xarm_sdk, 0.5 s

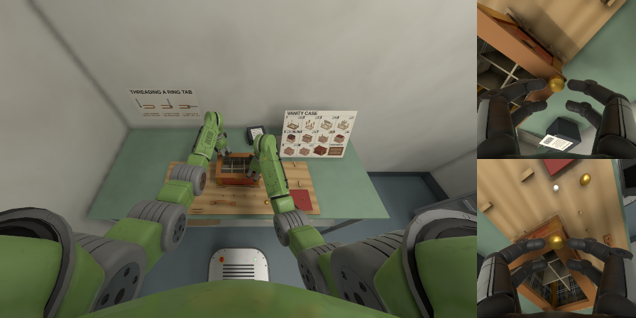R 510 -90 137, 3 6 -100, -88 48 0, 28, tips 19 -22 131, 18 22 130, -18 22 130, -18 -22 131. L 649 96 135, 5 -6 -100, 78 63 0, 29, tips 18 22 131, 18 -23 131, -18 -22 131, -18 22 130. Base. Head 0 56. Camera 106 0 877, 56 0 -83, 0 -100 0
right.set_servo_cartesian([510.0, -89.5, 137.5, 179.8, 3.6, -118.4])
right.set_gripper_position(192)
right.move_thumb(18.7, -22.4, 130.7)
right.move_index(18.4, 22.1, 130.3)
right.move_middle(-18.4, 21.6, 130.4)
right.move_ring(-18.4, -21.8, 130.5)
left.set_servo_cartesian([649.0, 96.4, 135.3, -179.9, 4.3, 129.1])
left.set_gripper_position(195)
left.move_thumb(18.4, 22.4, 130.5)
left.move_index(18.4, -22.5, 130.7)
left.move_middle(-18.4, -21.7, 130.6)
left.move_ring(-18.4, 22.3, 130.4)
base.move(0.0, 0.0, 0.0)
head.move(0.0, 56.0)

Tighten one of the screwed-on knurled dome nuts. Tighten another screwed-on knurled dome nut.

right.set_servo_cartesian([491.4, -90.8, 137.9, 179.8, 3.6, -55.0])
right.set_gripper_position(194)
right.move_thumb(18.2, -22.5, 130.7)
right.move_index(18.4, 22.9, 130.3)
right.move_middle(-18.4, 21.4, 130.1)
left.set_servo_cartesian([655.3, 114.8, 135.1, -179.8, 4.1, 193.2])
left.move_thumb(18.4, 22.6, 130.6)
left.move_index(18.4, -22.9, 130.8)
left.move_middle(-18.4, -21.7, 130.7)
left.move_ring(-18.4, 22.4, 130.3)
base.move(-0.1, 0.0, 0.0)
head.move(0.2, 56.0)
